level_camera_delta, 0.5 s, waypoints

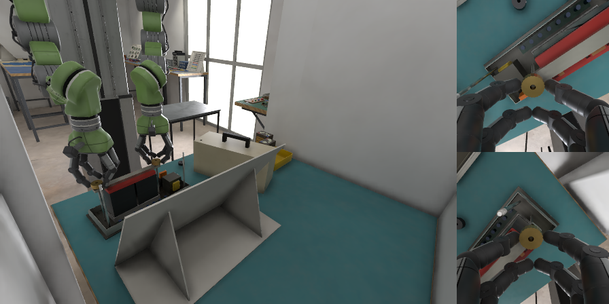R -328 356 497, 0 100 0, -100 0 -6, 27, tips 18 -22 147, 18 20 147, -18 9 143, -18 -7 142. L -214 355 634, 0 100 0, -97 0 -24, 26, tips 19 21 146, 18 -21 146, -18 -8 142, -18 7 142. Base. Camera 494, 3 45 89, 100 -7 0

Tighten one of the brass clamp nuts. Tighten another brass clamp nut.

R485499489500376500505t500498500i500503500m500514504r500485504 L487500487500377501505t500502500i500498500m500487503r500514503 B500500500
